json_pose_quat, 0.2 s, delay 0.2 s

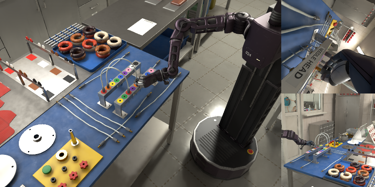R 646 -319 130, 45 -85 -28, 88 47 -1, 10, tips 13 27 105, 19 50 106, 5 50 105, -9 36 47, -19 36 43. Base. Camera 1190 497 1077, -39 -56 -73, -82 57 0
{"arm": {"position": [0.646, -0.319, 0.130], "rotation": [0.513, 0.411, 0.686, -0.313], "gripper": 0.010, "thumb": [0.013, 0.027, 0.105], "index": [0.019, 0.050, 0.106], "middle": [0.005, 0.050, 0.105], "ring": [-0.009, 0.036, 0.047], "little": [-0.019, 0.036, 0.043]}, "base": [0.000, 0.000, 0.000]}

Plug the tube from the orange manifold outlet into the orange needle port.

{"arm": {"position": [0.646, -0.318, 0.128], "rotation": [0.513, 0.411, 0.686, -0.312], "gripper": 0.000, "thumb": [0.016, 0.053, 0.094], "index": [0.017, 0.034, 0.100], "middle": [0.005, 0.039, 0.100], "little": [-0.018, 0.036, 0.043]}}
